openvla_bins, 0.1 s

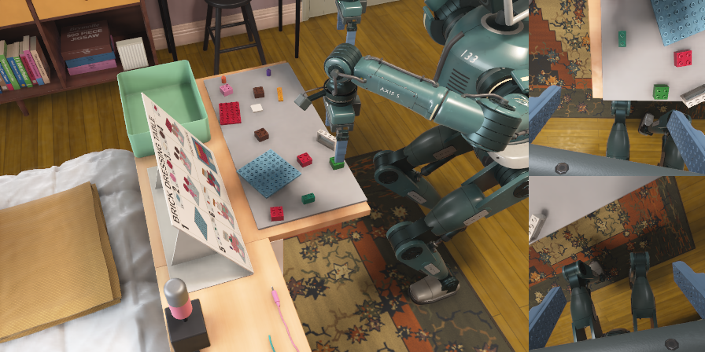R 223 -386 1371, 3 66 75, -8 -74 66, 110. L 161 -86 1135, 3 66 75, -8 -75 66, 110. Base. Camera 1028, -3 -66 -75

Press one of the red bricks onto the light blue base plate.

128 128 128 128 128 128 255 128 128 128 128 128 128 255 148 136 137
